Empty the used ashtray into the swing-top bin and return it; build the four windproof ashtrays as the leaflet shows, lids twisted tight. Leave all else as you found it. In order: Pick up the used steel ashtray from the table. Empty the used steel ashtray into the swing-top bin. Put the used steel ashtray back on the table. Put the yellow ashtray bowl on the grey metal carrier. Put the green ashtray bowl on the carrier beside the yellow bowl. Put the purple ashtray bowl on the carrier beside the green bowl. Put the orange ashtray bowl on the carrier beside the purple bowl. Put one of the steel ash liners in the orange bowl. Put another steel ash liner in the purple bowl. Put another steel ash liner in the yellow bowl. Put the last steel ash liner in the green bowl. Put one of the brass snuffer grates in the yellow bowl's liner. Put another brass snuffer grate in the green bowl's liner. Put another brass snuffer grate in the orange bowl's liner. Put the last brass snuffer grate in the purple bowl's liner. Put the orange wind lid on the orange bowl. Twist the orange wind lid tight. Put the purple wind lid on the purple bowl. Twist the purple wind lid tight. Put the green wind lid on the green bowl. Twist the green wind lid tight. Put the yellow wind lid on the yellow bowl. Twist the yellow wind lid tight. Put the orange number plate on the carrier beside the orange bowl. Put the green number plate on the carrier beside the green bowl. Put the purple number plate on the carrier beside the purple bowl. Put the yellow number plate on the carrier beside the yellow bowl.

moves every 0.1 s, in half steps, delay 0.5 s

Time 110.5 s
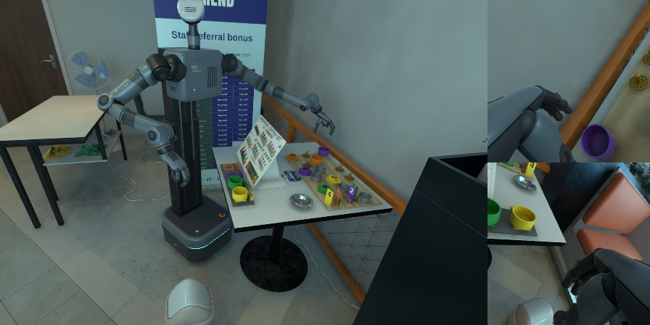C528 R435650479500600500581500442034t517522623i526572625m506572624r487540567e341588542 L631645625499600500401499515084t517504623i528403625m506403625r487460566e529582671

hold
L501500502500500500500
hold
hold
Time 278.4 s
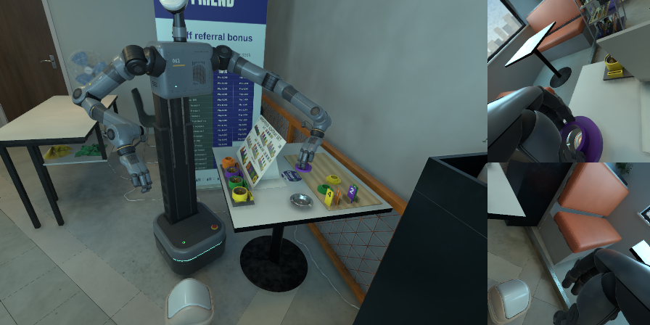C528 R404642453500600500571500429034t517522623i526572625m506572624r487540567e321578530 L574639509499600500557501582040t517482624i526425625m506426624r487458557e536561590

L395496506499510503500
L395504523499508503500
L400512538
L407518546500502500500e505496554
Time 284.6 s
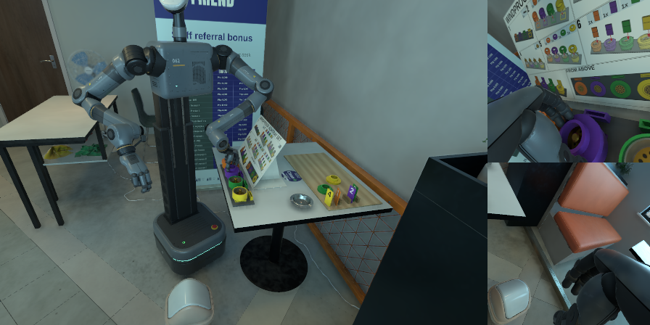C528 R404642453500600500571500429034t517522623i526572625m506572624r487540567e321578530 L487664540498600502459501409057t517490624i527416625m506416625r487460565e525568569

L500500500502400499500
L500500500502400499500e520496575
L501500502499400498500
L503500501499400498500
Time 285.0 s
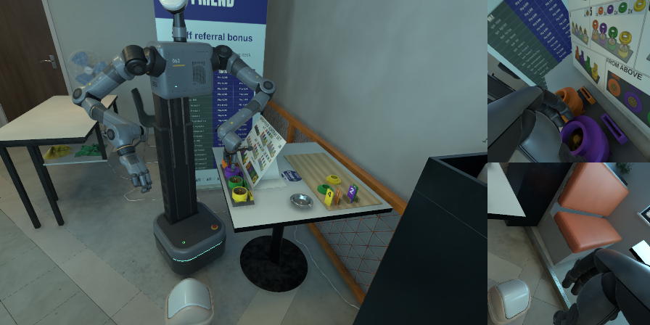C528 R404642453500600500571500429034t517522623i526572625m506572624r487540567e321578530 L487664540499600503530503405057t517490624i527417625m506416625r487460566e528570577

L501500502499398498500
L501500502499398498500t500498500i500502500m500502500
L501502502499400498500t500495500i500505500m500505500e498484584
L499502503501404497500m500505500
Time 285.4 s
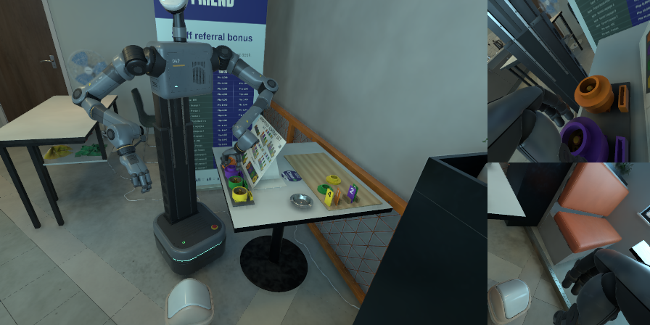C528 R404642453500600500571500429034t517522623i526572625m506572624r487540567e321578529 L487664540499600503587503451057t517490624i527417625m506416625r487460566e532571591

L496500502499438498500t500496500i500505500m500505500
L496498500498478501500t500496500i500505500m500505500
Lt500496500i500505500m500505500
Li500505500m500506500
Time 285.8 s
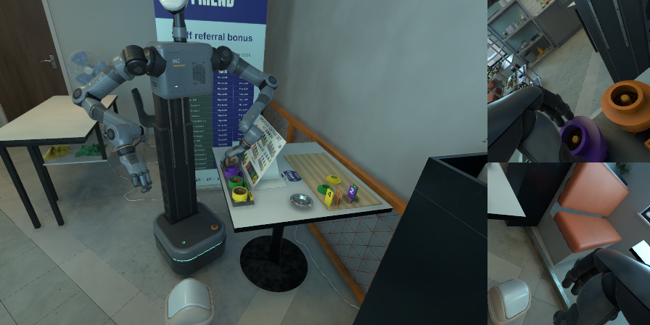C528 R404642454500600500571500429034t517522623i526572625m506572624r487540567e321578529 L488664540499600503597500526055t517489624i527418625m506417625r487460566e534569610

Li500501500m500502500
Lt500488498i500505499m500505498r500500498
Lt501478495i499509498m500508497r500500497
Lt501476495i499511498m500510497
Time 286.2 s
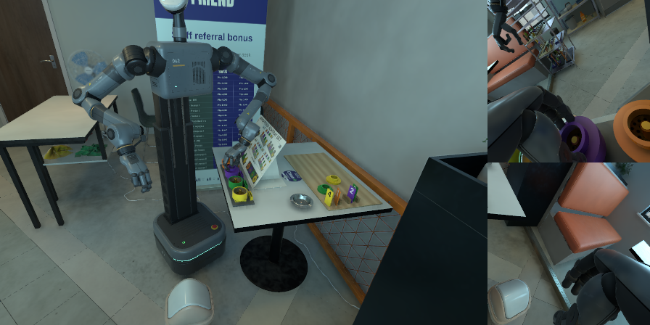C528 R404642454500600500571500429034t517522623i526572625m506572624r487540567e321578529 L488664540498600503581500559044t517484624i526424625m506423625r487460566e533568621

L500502500500504500500t502475494i499512498m500512496r500500497
L500506500500536500500t503471492i499515497m500515495r500500497
L499512498498576501500t503470491i499516496
L499514498498598501500r500500497
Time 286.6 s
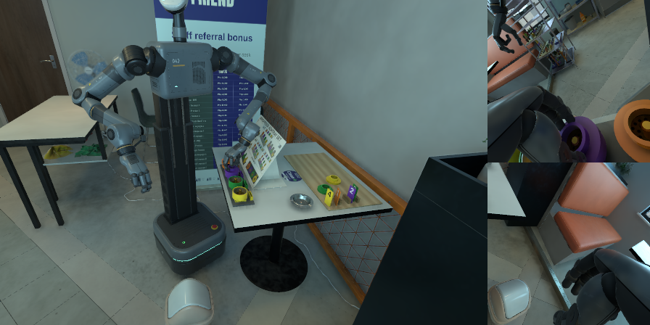C528 R404642453500600500571500429034t517522623i526572625m506572624r487540567e321578529 L488664540498600503581500559042t517483624i526425625m506425625r487460566e533567621

L499514498499604503500i499515497
L497512499499604503500
L497510499499602503500r500499498
L497512499501602502500
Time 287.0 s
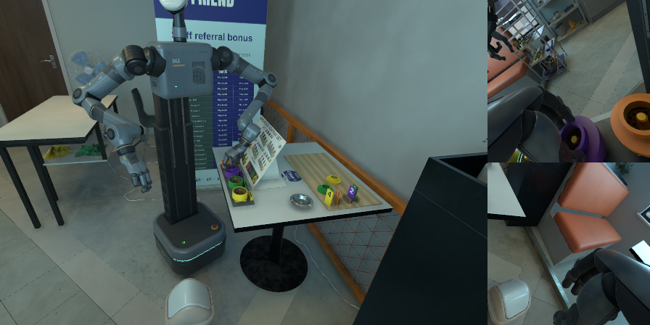C528 R404642454500600500571500429034t517522623i526572625m506572624r487540567e321578529 L488664540499600503590500543039t517481623i526425625m506426624r487460562e533567618

L496512497501602502500
L496510500498604501500r500499498
L496512500498604501500
L496512500501590502500
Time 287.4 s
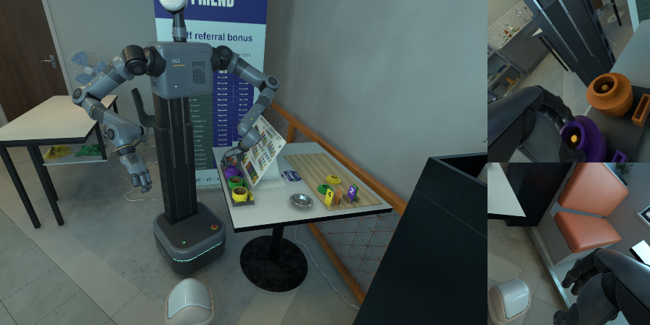C528 R404642454500600500571500429034t517522623i526572625m506572624r487540567e321578529 L488665540499600502598501479039t518481623i526426624m506426624r487460559e534569600

L496510500501564502500
L498512501498546501500
L498512501498540501500
L498512501500534500500t496471492r500499500
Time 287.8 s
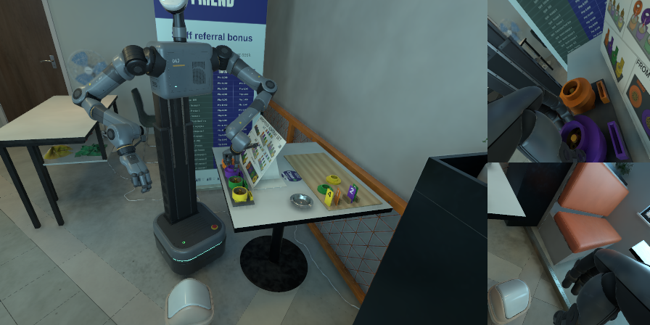C528 R404642454500600500571500429034t517522623i526572625m506572624r487540567e321578529 L488665540499600501548501412039t519481623i526425624m506426624r487458557e530571584

L500512500500526500500
L500510500498520501500
L500512500499516503500t494471492
L500512500501516502500
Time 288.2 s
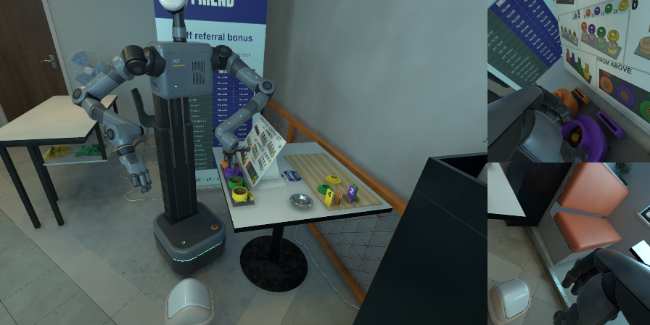C528 R404642454500600500571500429034t517522623i526572625m506572624r487540567e321578529 L487665540499600500506501400038t523480623i526425624m506426624r486458556e527570575

L499512498500516500500
L499512498500516500500t493471492
L500510500498516501500
L502500499500500500500
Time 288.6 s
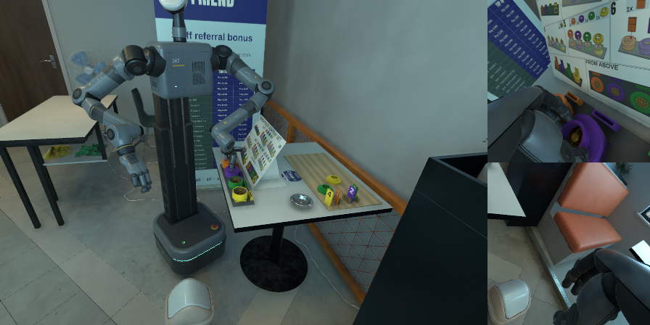C528 R404642454500600500571500429034t517522623i526572625m506572624r487540567e321578529 L487665540499600500491500400038t524480623i526425624m506426624r486457556e527570573

Lt490472492
hold
L500502500500504500500
hold
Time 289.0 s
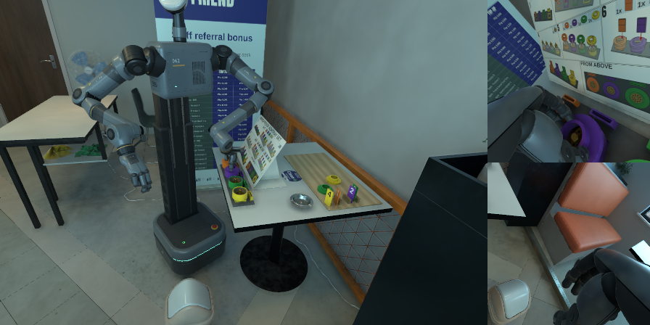C528 R404642454500600500571500429034t517522623i526572625m506572624r487540567e321578529 L487665540499600500483500402038t524480623i526424625m506426624r486457556e526570572

Lt493475493i499514497m500512496
Lt496490498i500506499m500505499
L499500498t500501500i500499500m500499500
Lt500501500i500499500
Lt499502500i500499500m500499500
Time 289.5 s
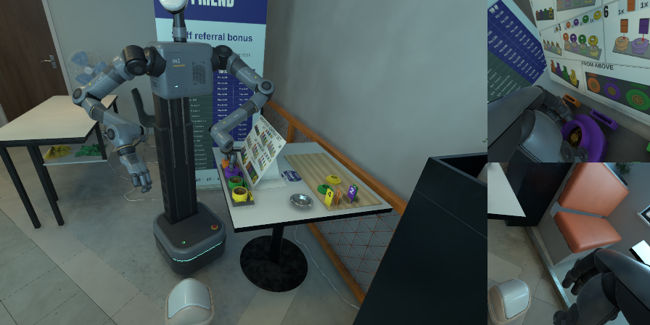C528 R404642454500600500571500429034t517522623i526572625m506572624r487540567e321578529 L487665540499600500485500401038t523480623i526424625m506426624r486457556e526570573

Lt499502500i500498500m500498500
Lt499505500i500496500m500496500
L503500501t497508500i501493500m500492500r500501504
Lt496506500i500495500r500501505
L502500504t495504500i500499500m500497500r500501505
L502498504i500501500r500501505
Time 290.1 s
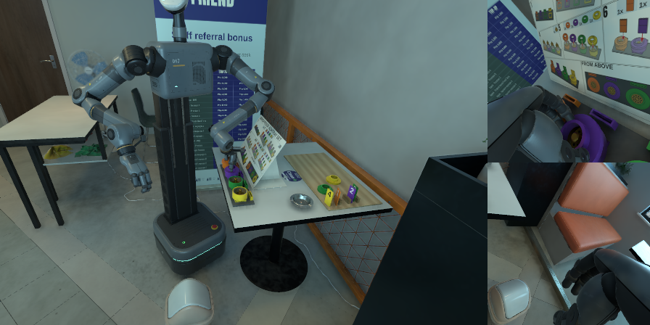C528 R404642454500600500571500429034t517522623i526572625m506572624r487540567e321578529 L487665540499600501484500401043t524482623i526422625m506424624r486457556e526570572

L501488502r500501505
L500476500t499500500r500501504
L500470500r500501503
L500468500t499501500i500499500m500499500
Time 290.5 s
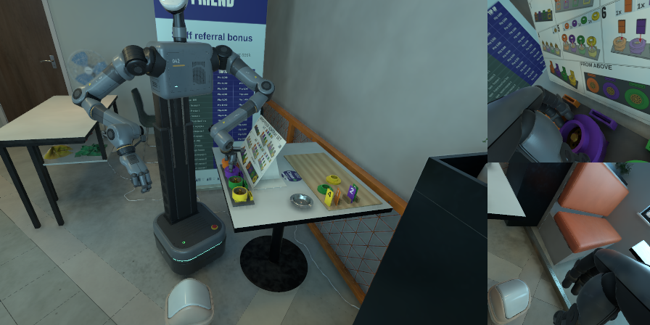C528 R404642453500600500571500429034t517522623i526572625m506572624r487540567e321578529 L487665540499600501483500401054t522488623i527417625m506418624r487458558e526569572

L500470500500488500500
L498472501500476500500
L498476501500468500500m500499500
L500478500500466500500
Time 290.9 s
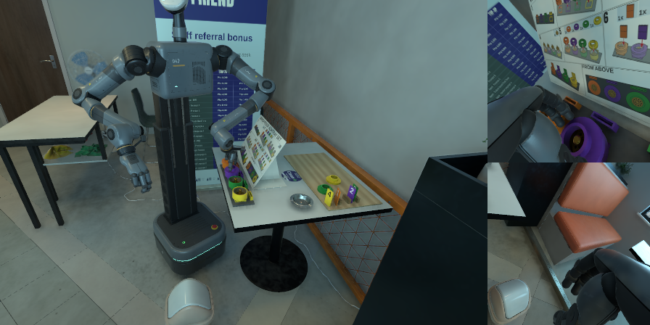C528 R404642453500600500571500429034t517522623i526572625m506572624r487540567e321578530 L488662540499600500483500401057t517490623i527417625m506417624r487459565e527568573

L500480500501466502500
L497480499501466502500
L497476499502466499500
L498472496502466499500
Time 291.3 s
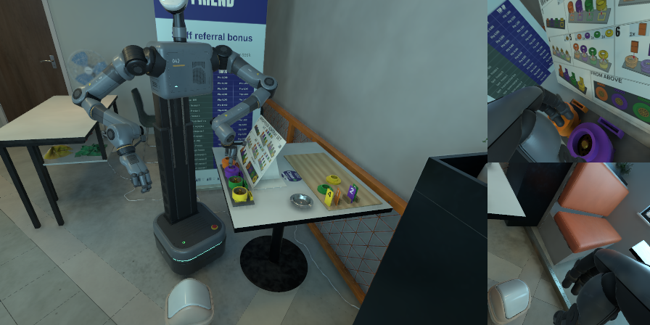C528 R404642453500600500571500429034t517522623i526572625m506572624r487540567e321578529 L488656540500600500489500401058t517491623i527416625m506416624r487460567e530565575

L499466494500466500500
L500458491500466500500
L502448490500466500500
L503440489500466500500
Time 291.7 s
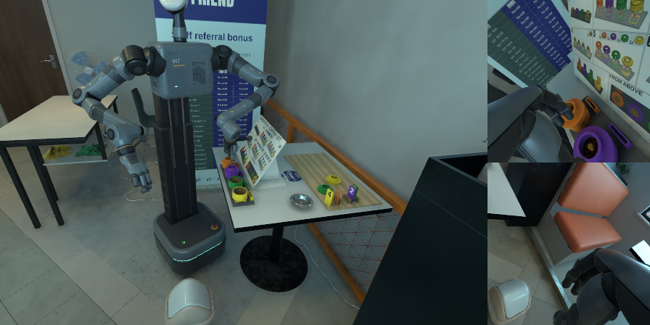C528 R404642453500600500571500429034t517522623i526572625m506572624r487540567e321578529 L487651540499600500518500402059t517491623i527416625m506415624r487460567e532564579

L505448493502466499500e515470521
L506462495503466501500e513474520
L504478498501478502500
L502492499500492500500
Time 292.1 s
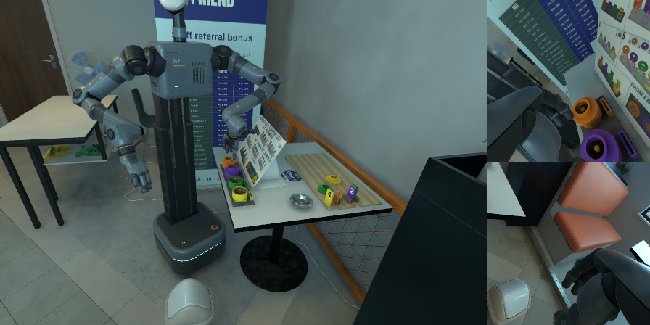C528 R404642453500600500571500429034t517522623i526572625m506572624r487540567e321578529 L487643539500600501542501409059t517491623i527416625m506415624r487460567e535561583

hold
hold
B500500497
B501500487
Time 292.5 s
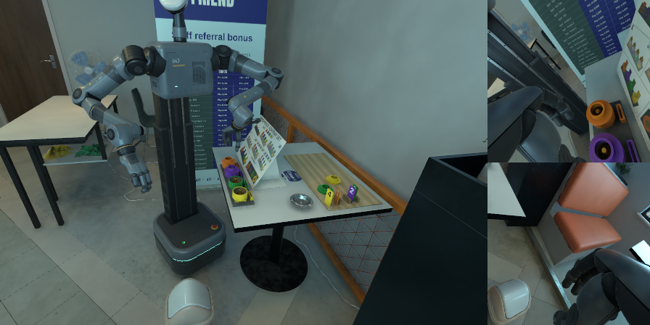C528 R404642453500600500571500429034t517522623i526572625m506572624r487540567e321578529 L488633537500600501562501421059t517491623i527416625m506415624r487460567e538555588

B501500470
R497500499 L499500498 B502500452
B503500440
R496502500 L496500497 B503500434
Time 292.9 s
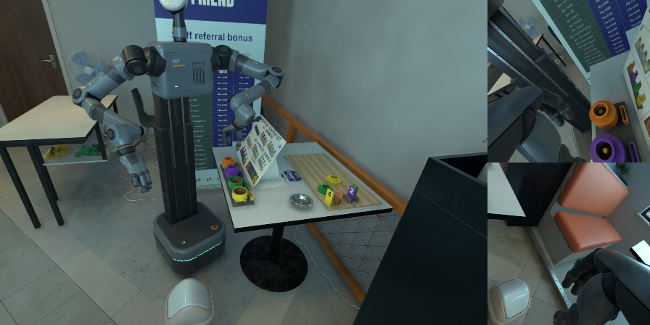C528 R404642453500600500571500429034t517522623i526572625m506572624r487540567e321578529 L488631537500600502567501426059t517491623i527416625m506415624r487460567e538555589

B503500433
B503500437
B502500446
B502500460
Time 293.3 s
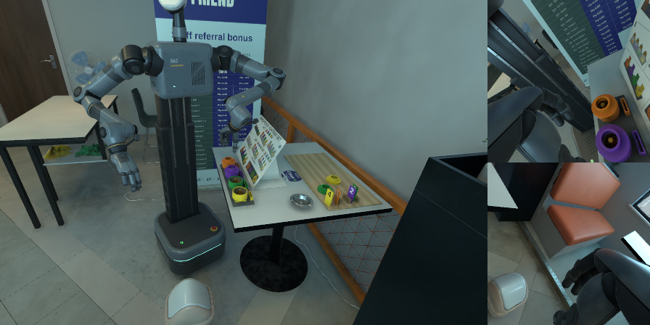C528 R391642455500600500563500423034t517522623i526572625m506572624r487540567e317578536 L484631529500600501559501419059t517491623i527416625m506415624r487460567e539555579

B501500477
R502498499 B503500493
R504498498 L504500503 B512500503
B528500506
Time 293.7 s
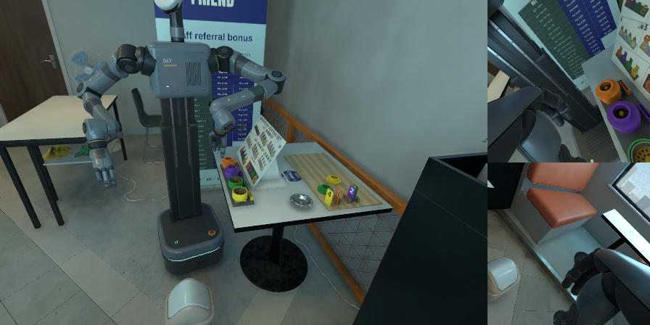C528 R367642460500600500547500412034t517522623i526572625m506572624r487540567e311578555 L472632515501600502542501409059t517491623i527416625m506415624r487460567e536555553

B542500507
R505506488 B552500508
B556500509
B553500508
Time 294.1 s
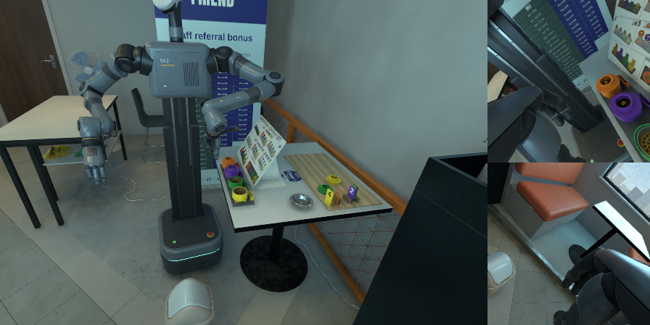C528 R360642463500600500542500409034t517522623i526572625m506572624r487540567e309578563 L468631511501600501536501407059t517491623i527416625m506415624r487460567e533555542

B545500507
R497496508 L497496508 B533500505
B518500503
hold
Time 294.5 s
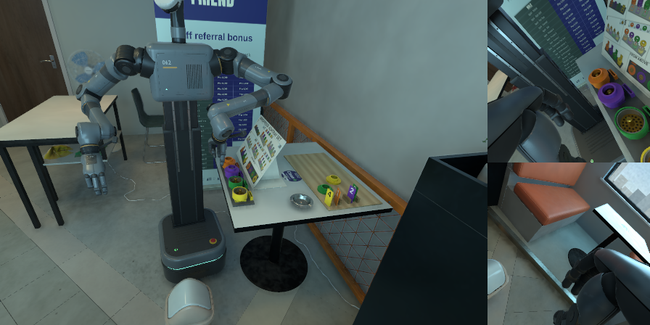C528 R370642443500600500544500410034t517522623i526572625m506572624r487540567e315578546 L476632494501600501538501408059t517491623i527416625m506415624r487460567e540555530

hold
hold
hold
hold
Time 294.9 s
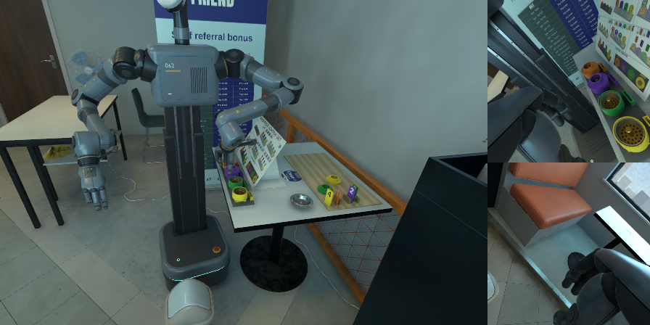C528 R379642425500600500545500411034t517522623i526572625m506572624r487540567e323578525 L484632478500600502540502408059t517491623i527416625m506415624r487460567e548555514

hold
hold
hold
hold
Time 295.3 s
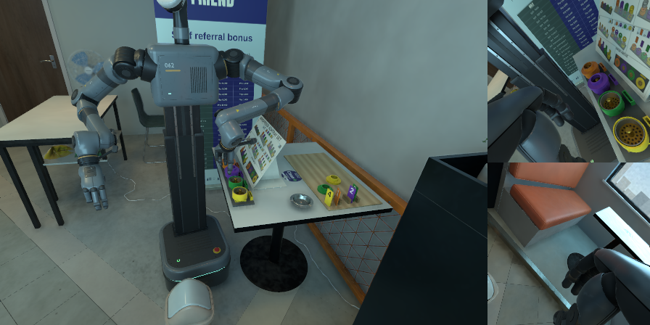C528 R378642426500600500545500411034t517522623i526572625m506572624r487540567e323578524 L484631479501600501540501408059t517491623i527416625m506415624r487460567e548555513

L499500498500498500500
L500508487500484500500
L500514478500470500500
L499516476500464500500
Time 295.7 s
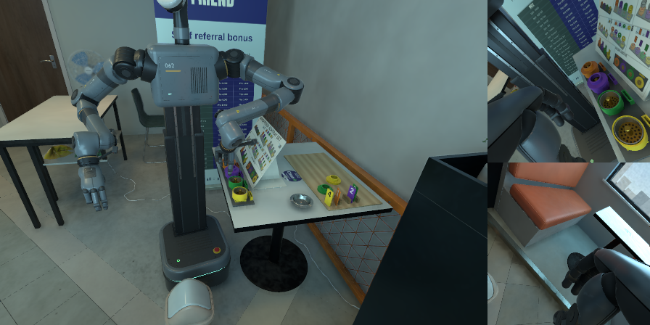C528 R378642425500600500545500411034t517522623i526572625m506572624r487540567e323578524 L484632478501600502540501408059t517491623i527416625m506415624r487460567e548555513

L501516475500462500500
L504516473500462500500
L509516473498462501500
L510516472498464501500
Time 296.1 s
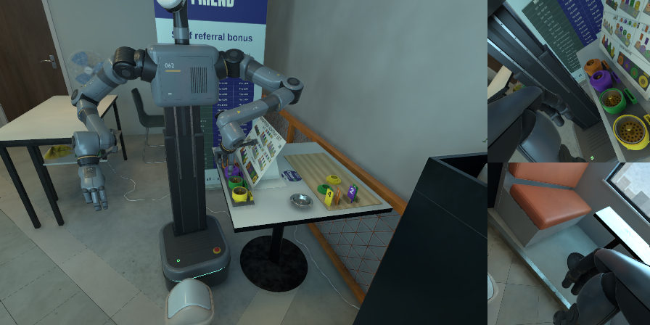C528 R378642426500600500545500411034t517522623i526572625m506572624r487540567e323578524 L484632477501600501544501410059t517491623i527416625m506415624r487460567e548555513

L512518476500464500500
L515518477500462500500
L515516477498462501500e507500514
L519516477498464501500
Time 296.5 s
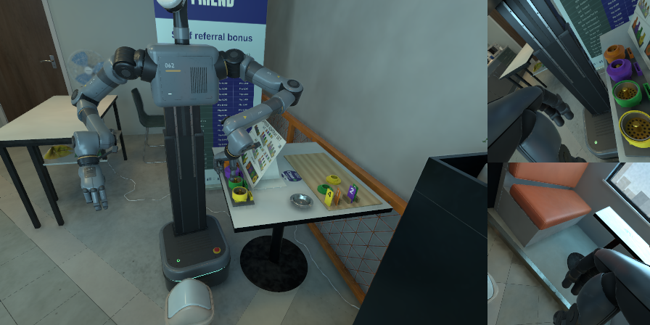C528 R378642426500600500545500411034t517522623i526572625m506572624r487540567e323578524 L484636472501600502568501426059t517491623i527416625m506415624r487460567e548558515

L522516477500464500500
L525516478500462500500
L528516479500462500500
L531514482500464500500
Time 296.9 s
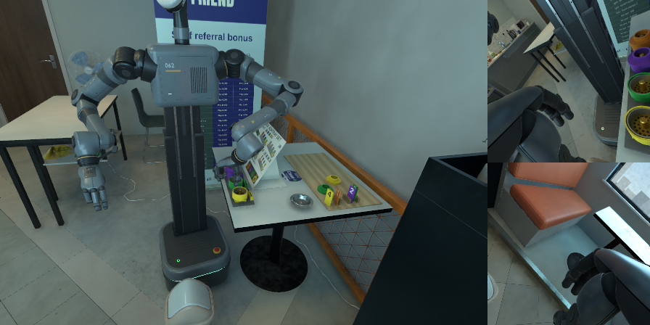C528 R378642426500600500545500411034t517522623i526572625m506572624r487540567e323578524 L487640466500600502585501448059t517491623i527416625m506415624r487460567e549559518

L534514483500464500500
L538514483498464501500
L543514487498462501500
L546514490499462498500e510490524
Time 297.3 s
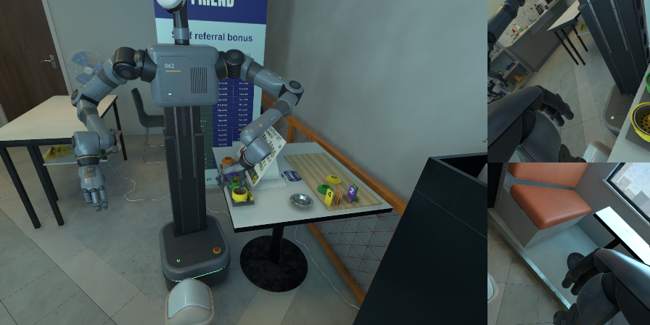C528 R378642426500600500545500411034t517522623i526572625m506572624r487540567e323579524 L492644461499600502597501478059t517491623i527416625m506415624r487460567e551560522

L552512491499464498500
L555510494500464500500
L560510499500462500500
L566508502500462500500
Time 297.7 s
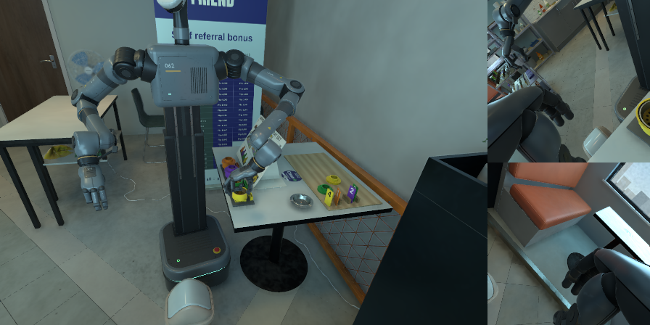C528 R378642426500600500545500411034t517522623i526572625m506572624r487540567e323579524 L500647457499600502600501505059t517491623i527416625m506415624r487460567e552560527

L573506506500464500500
L578506512500464500500
L585504517499464498500e509478536
L592502527500462500500e509472540
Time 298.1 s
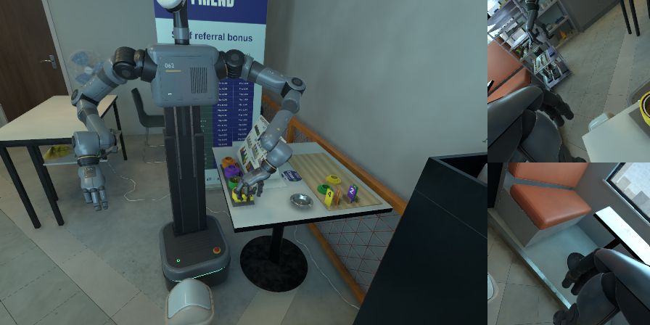C528 R378642426500600500545500411034t517522623i526572625m506572624r487540567e323578524 L511649455499600502594501533059t517491623i527416625m506415624r487460567e555558533

L598500533500462500500e508474541
L601498538500464500500e505476545
L600496546500468500500e504476538
L598496551500470500500
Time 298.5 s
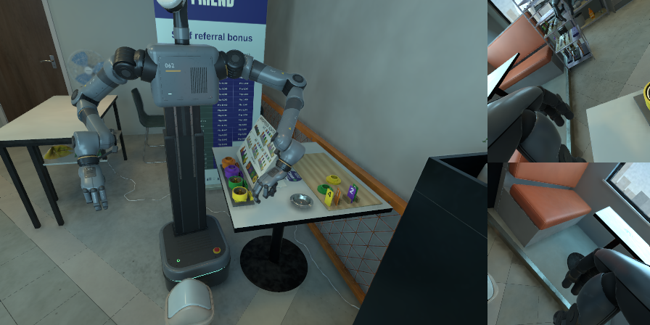C528 R378642426500600500545500411034t517522623i526572625m506572624r487540567e323578524 L528651457499600502582500558059t517491623i527416625m506415624r487460567e557556540

L597494554499470498500
L593494558499472498500
L590494562500474500500
L589496564500474500500
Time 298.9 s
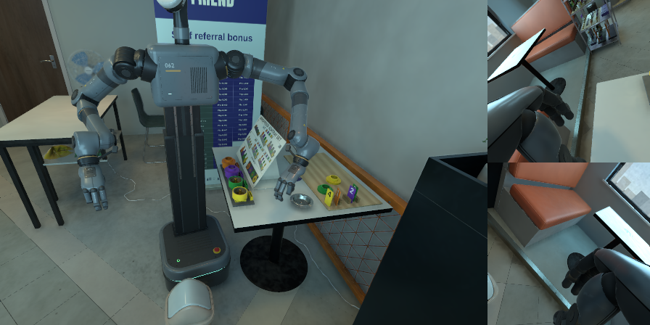C528 R378642426500600500545500411034t517522623i526572625m506572624r487540567e323578524 L549651464498600501563500578059t517491623i527416625m506415624r487460567e558550549

L588498567500476500500
L584500572500476500500e497486520
L583502574502476499500
L579506574502476499500
